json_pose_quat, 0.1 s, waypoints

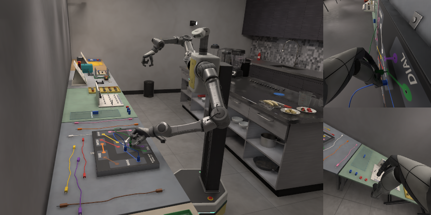R 463 -369 406, -1 7 -100, 100 9 0, 14, tips 16 29 122, 18 72 124, 7 47 80, -11 43 72. L 577 501 68, 76 32 -57, -49 86 -17, 1, tips 18 -38 122, 20 -61 123, 7 -49 67, -11 -47 60. Base. Camera 510 1853 759, -8 -94 -32, -100 7 4
{"right": {"position": [0.463, -0.369, 0.406], "rotation": [0.027, -0.674, -0.738, -0.023], "gripper": 0.014, "thumb": [0.016, 0.029, 0.122], "index": [0.018, 0.072, 0.124], "middle": [0.007, 0.047, 0.080], "ring": [-0.011, 0.043, 0.072]}, "left": {"position": [0.577, 0.501, 0.068], "rotation": [0.461, -0.265, 0.846, 0.045], "gripper": 0.001, "thumb": [0.018, -0.038, 0.122], "index": [0.020, -0.061, 0.123], "middle": [0.007, -0.049, 0.067], "ring": [-0.011, -0.047, 0.060]}, "base": [0.000, 0.000, 0.000]}

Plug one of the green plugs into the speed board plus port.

{"right": {"position": [0.463, -0.370, 0.406], "gripper": 0.015, "ring": [-0.011, 0.043, 0.071]}, "left": {"position": [0.577, 0.501, 0.064], "thumb": [0.019, -0.053, 0.116], "index": [0.022, -0.047, 0.116]}}
